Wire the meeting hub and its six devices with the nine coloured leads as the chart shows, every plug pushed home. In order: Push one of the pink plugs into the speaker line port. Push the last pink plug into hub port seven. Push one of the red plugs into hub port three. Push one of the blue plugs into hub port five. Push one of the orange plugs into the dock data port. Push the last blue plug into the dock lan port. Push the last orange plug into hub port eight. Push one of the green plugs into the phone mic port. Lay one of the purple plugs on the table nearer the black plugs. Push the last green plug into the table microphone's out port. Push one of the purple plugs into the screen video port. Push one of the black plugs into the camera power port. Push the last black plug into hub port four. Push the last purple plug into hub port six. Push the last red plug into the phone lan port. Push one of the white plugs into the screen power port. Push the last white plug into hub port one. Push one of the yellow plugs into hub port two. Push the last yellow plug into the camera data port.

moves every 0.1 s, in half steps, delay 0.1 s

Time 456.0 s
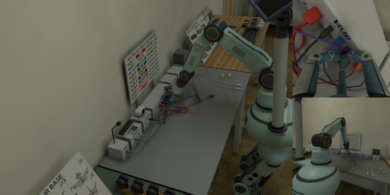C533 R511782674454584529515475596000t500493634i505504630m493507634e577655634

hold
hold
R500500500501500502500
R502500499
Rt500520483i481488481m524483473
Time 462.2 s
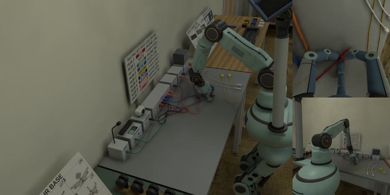C533 R581792684544586525580475445016t500485632i515508633m487508632e580660644

Rt500504500m504498500
R503510501t500504500i499501500m500501500
Rt500504500
Rt500500499i498499499m502498499
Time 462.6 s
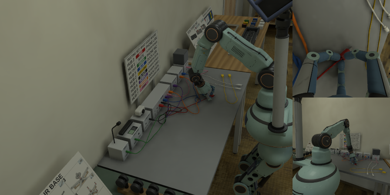C533 R581793684545586525580474445012t500490632i515509632m489508632e580660644

Rt500502498i495497497m505496497
R504506500i495497498
R503500501
R503492501m504497498
R501484502
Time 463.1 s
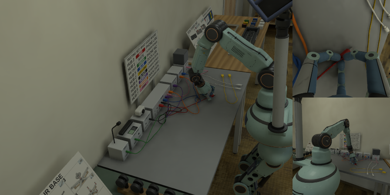C533 R581793684545586525580474445007t500490631i512507630m490506631e580660644

R500480500t500503499i497498499m504497498
R500478500m505497497
R500478500t500504498i497498498m506496496
R500480500t500505497i496498498m507496495
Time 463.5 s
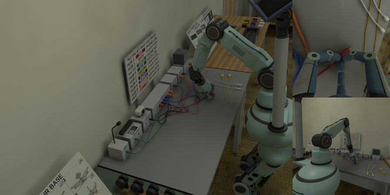C533 R581788684545586525580474445005t500490632i510506630m491505632e582656643

R500486500t500506497i496498498m508495495
R500490500t500506496i496498498m508494494
R500494500t500506496m509494494
Rt500507496i496498499m509493493
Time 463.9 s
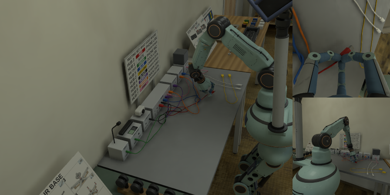C533 R582785684545586525580474445002t500491632i507504628m492506632e583654642

hold
hold
hold
R500490500
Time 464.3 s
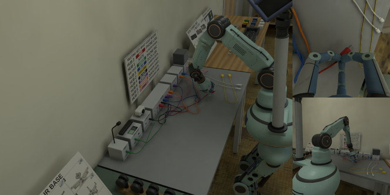C533 R582785684545586525580474445001t500492632i506504629m492506633e583654642

R503480497503500501500
R507468491501498502500t500507495i496497497m510492492
R511460483500494500500
R513452465497488499500
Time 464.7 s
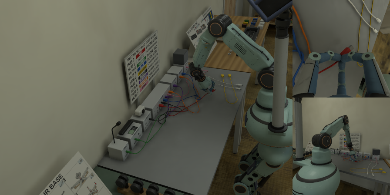C533 R582780682544586526581475446001t500492633i506504629m492506633e586648639

R511448449495478498500
R500448432493466498500t500508495i495497497
R489454419490458497500t500509494i494496496m512491490
R477462410488452496500t500510493i493496495m513491489
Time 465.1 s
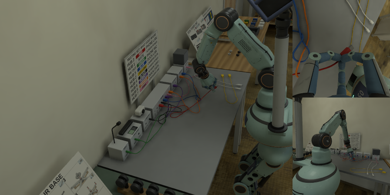C533 R583769670539587531589473465001t500492633i506504629m493506633e592636626

R468470409488448496500t500511492i492495494m514490488
R461478412490448497500
R452482413490448497500
R444486414491446499500
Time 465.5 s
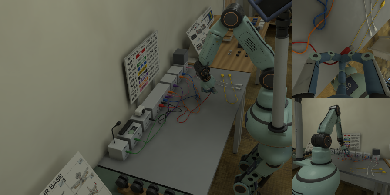C533 R576763651527588538595469503000t500492633i506504629m493506633e594629612

R441490415492446501500
R437494417492448501500
R429494418494448502500
R422498418494450502500
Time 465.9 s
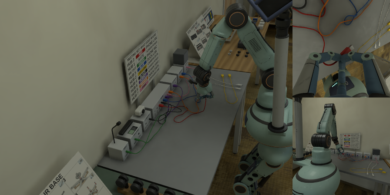C533 R562760633511590542586470541000t500492633i506504629m493506633e595627602

R420500419494452502500
R417502420495454504500
R413506422496456506500
R407510424496458506500
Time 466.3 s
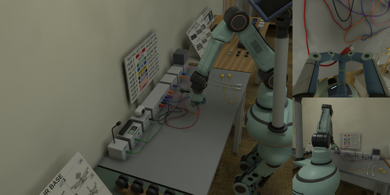C533 R544760615495591541566473570000t500492633i506504629m493506633e591629594

R404510427496458506500
R403512430498462507500
R399516431499462509500
R397520436499464509500
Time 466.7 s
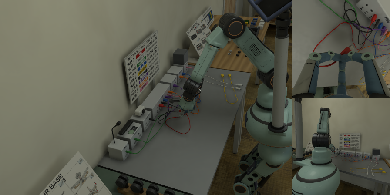C533 R523763599480591536544476586000t500492633i506504629m493506633e583636588

R394524439499466509500
R395526448501470508500
R395528454502472510500
R403532464502476510500
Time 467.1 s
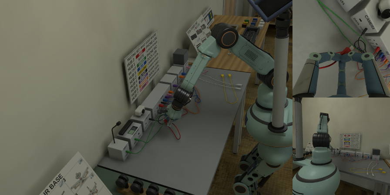C533 R501767586467590530523477594000t500492633i506504629m493506633e573646583

R413534473504478509500
R425536483503482507500
R437536492502486506500
R448536498502490506500
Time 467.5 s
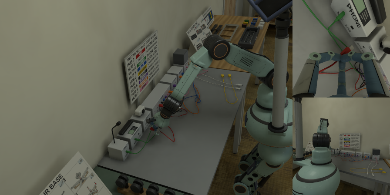C533 R483775581459587527510475596000t500492633i506504629m493506633e565658580

R460534502
R474530505501498502500
R486526507t500510494i493496496m512491490
R491516505t500509494i495497496m511491491
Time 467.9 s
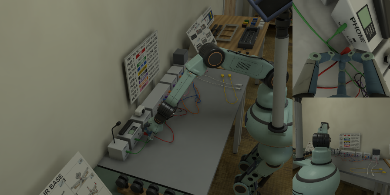C533 R475781581457586526507474596000t500492633i506504629m493506633e561666580

R497508503i495497497m510492492
Rm511491491
R500502500
hold
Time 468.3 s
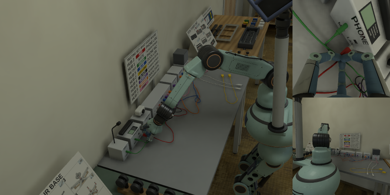C533 R475783582456586526507474596000t500492633i506504630m493507634e560667580

hold
hold
R496498500499498503500
R492498501498498505500
R490498502496498506500
